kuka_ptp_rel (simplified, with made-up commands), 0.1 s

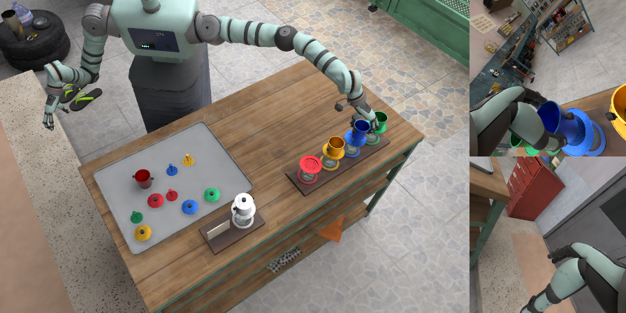R joints 14 22 21 137 64 -132 66, 425 -366 794, 0 0 -100, 94 -33 0, 81, tips 13 -10 103, 18 89 104, 3 90 105. L joints 63 100 -68 39 112 -62 50, 417 832 915, 0 0 -100, -33 -94 0, 48, tips 12 -9 104, 18 -69 106, 3 -69 105. Torso joints 147. Base. Camera 1320 473 1961, -57 -7 -82, -12 99 0

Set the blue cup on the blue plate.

L: PTP_REL {A1 -0.01, A2 0.02, A3 0.01, A4 0.05, A5 -0.01, A6 0.00, A7 0.03}
L: GRIP(33.3)
